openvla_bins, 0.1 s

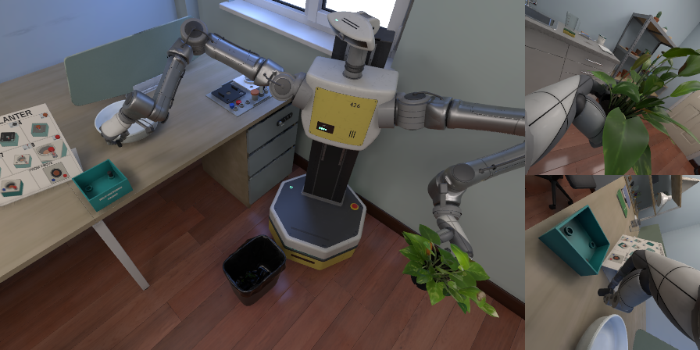R -569 -133 1166, -32 24 92, -80 45 -40, 3, tips 16 36 134, 17 62 135, 7 48 68, -11 46 60. L 419 234 731, -71 70 -5, -62 -59 51, 71, tips 12 -8 134, 25 -99 137, 8 -92 135, -11 -47 60. Base. Camera 1681, 1 -66 -75

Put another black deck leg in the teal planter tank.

123 134 124 128 119 118 0 128 128 128 128 128 128 128 128 128 128 128 128 128 128 128 128 128 128 138 128 128 128 128 128 128 128 128 128 128 128 128 128 128 128
